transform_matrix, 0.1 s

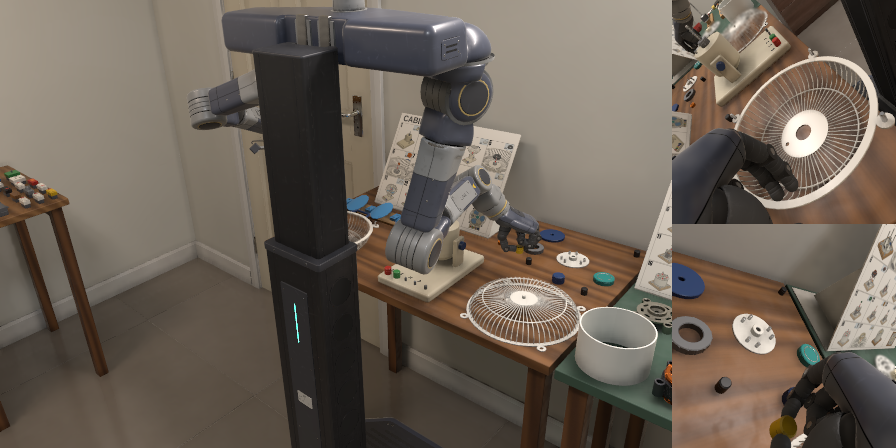R 381 -206 69, 5 -5 -100, 70 -71 7, 5, tips 18 32 106, 18 60 108, 7 45 63, -10 43 56, -22 42 51. L 245 433 92, 0 0 -100, 1 100 0, 26, tips 15 -26 125, 24 -67 125, 6 -67 125, -9 -40 66, -21 -39 60. Base. Camera -843 -822 811, 63 64 -44, 69 -72 -6
right matrix: 0.709 0.703 0.047 0.381 0.705 -0.708 -0.052 -0.206 -0.003 0.070 -0.998 0.069; gripper: 0.005; thumb: 0.018 0.032 0.106; index: 0.018 0.060 0.108; middle: 0.007 0.045 0.063; ring: -0.010 0.043 0.056; little: -0.022 0.042 0.051
left matrix: -1.000 0.006 -0.001 0.245 0.006 1.000 -0.001 0.433 0.001 -0.001 -1.000 0.092; gripper: 0.026; thumb: 0.015 -0.026 0.125; index: 0.024 -0.067 0.125; middle: 0.006 -0.067 0.125; ring: -0.009 -0.040 0.066; little: -0.021 -0.039 0.060
base: 0.000 0.000 0.000

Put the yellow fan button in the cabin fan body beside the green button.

right matrix: 0.694 0.719 0.046 0.332 0.720 -0.692 -0.046 -0.177 -0.002 0.065 -0.998 0.075; gripper: 0.000; thumb: 0.018 0.040 0.102; index: 0.020 0.050 0.102; little: -0.021 0.042 0.051
left matrix: -1.000 0.006 0.000 0.245 0.006 1.000 -0.001 0.433 0.000 -0.001 -1.000 0.092; index: 0.024 -0.066 0.125
